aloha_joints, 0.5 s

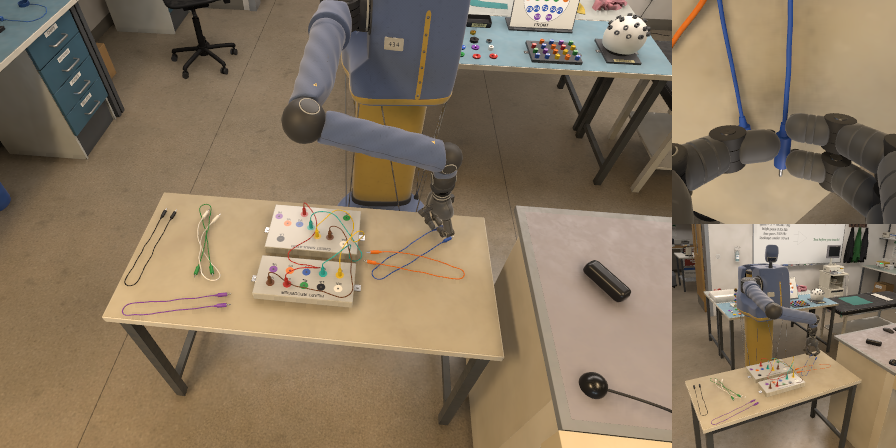R joints 87 13 -109 108 -66 -6 -23, 591 117 40, -5 11 -99, -90 -44 0, 3, tips 0 -14 159, 15 10 160, -15 12 161. Torso joints 729. Base. Camera 1591 -227 1249, -64 -1 -77, -1 100 0
[1.518, 0.225, -1.903, 1.879, -1.144, -0.110, -0.403, 0.02, 0.000, -0.014, 0.159, 0.015, 0.010, 0.160, -0.015, 0.012, 0.161, 0.729, 0.000, 0.000, 0.000]

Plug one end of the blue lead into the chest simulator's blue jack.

[1.621, 0.277, -1.820, 1.955, -1.200, -0.012, -0.333, 0.00, 0.000, -0.004, 0.152, 0.015, 0.003, 0.156, -0.015, 0.001, 0.155, 0.730, 0.000, 0.000, 0.000]
